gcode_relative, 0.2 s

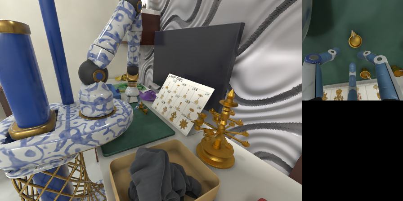R 283 169 858, -7 -6 -100, 75 66 -10, 43, tips 0 -44 146, 19 12 147, -20 11 147. Base. Camera -2 -592 1255, 45 80 -39, 88 -48 4

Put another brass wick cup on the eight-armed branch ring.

G91 G1 X-17.3 Y17.3 Z-8.5 A2.2 B-2.4 C1.8 S43.0
